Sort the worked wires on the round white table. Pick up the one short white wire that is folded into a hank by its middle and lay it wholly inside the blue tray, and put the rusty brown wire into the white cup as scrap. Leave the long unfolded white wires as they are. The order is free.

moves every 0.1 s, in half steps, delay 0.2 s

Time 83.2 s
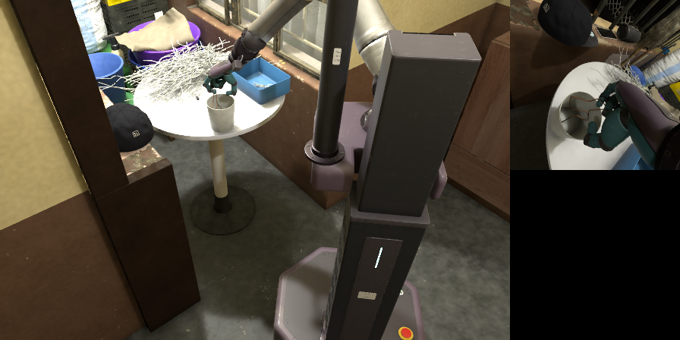C544 R466703547500600500403500525022t517521606i516573608m506543574r490540566l479539559e544586511

hold
R502494496
hold
hold
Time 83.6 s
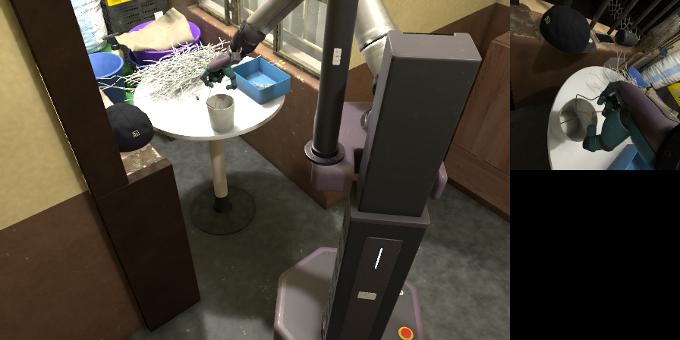C544 R466696545500600500403500525025t516519606i516575608m506543574r490540566l479539559e544581507

R516500492
R530502488
R538508486
R537512487
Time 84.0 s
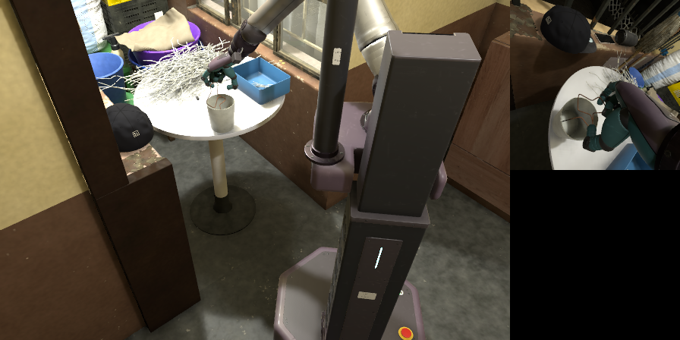C544 R467696544500600500403500525025t516519606i516575608m506543574r490540566l479539559e545580507

R528520488
R519526493
R510532494
R506532499
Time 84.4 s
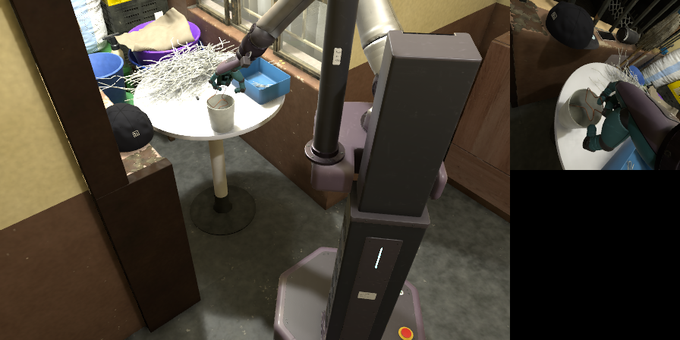C544 R473699542500600500403500525025t516519606i516575608m506543574r490540566l479539559e551580509

R504532495
R505530497
R505520497
hold
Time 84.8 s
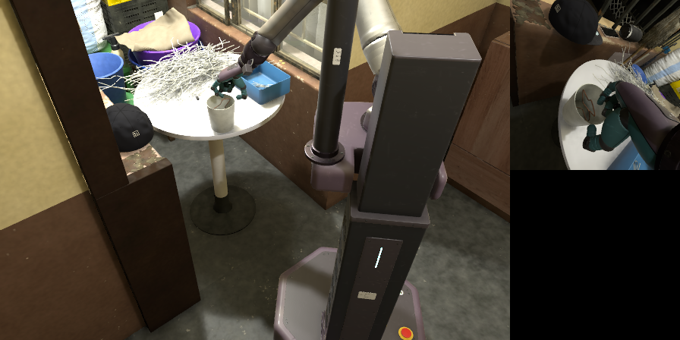C544 R474705542500600500403500525025t516519606i516575608m506543574r490540566l479539559e552585513

R501500497
hold
hold
R493488500t499492507i499510511
R484476500t499493507i499506504
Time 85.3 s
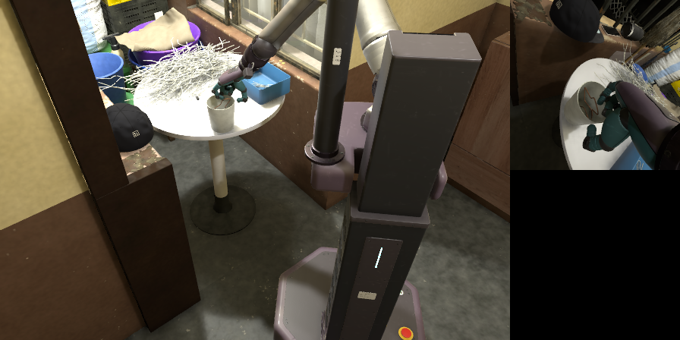C544 R474707542500600500403500525025t516519606i516575608m506543574r490540566l479539559e553587515

R473454502t499490512i499511513
R469440500t501490512i500506510
R467440499
R468454498t502496504i500502502
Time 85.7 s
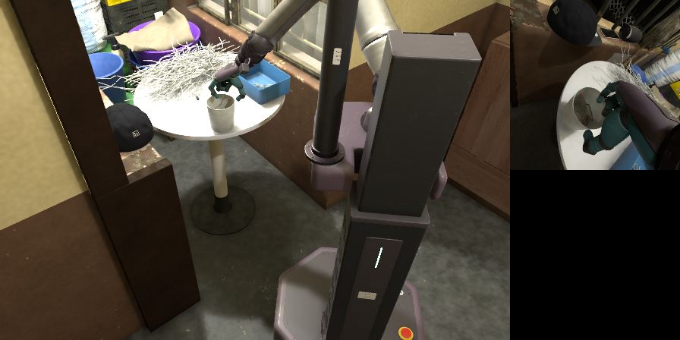C544 R470702542500600500403500525041t515509618i514587621m506543574r490540566l479539559e550585513

R478474499t499500501
Rt499500500i500501500
hold
R501498497t499499500
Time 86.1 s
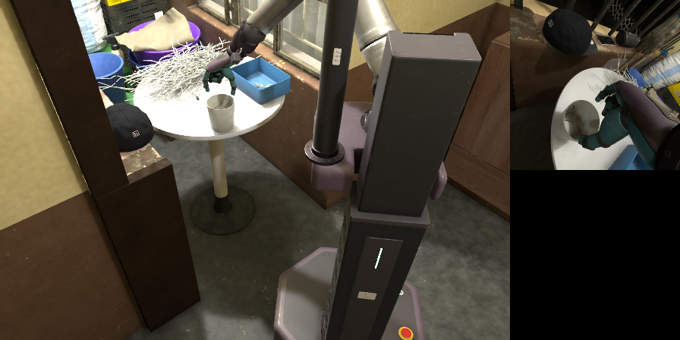C544 R465695542500600500403500525048t516504624i515590625m506543574r490540566l479539559e544579506

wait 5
R502500496
hold
hold
hold
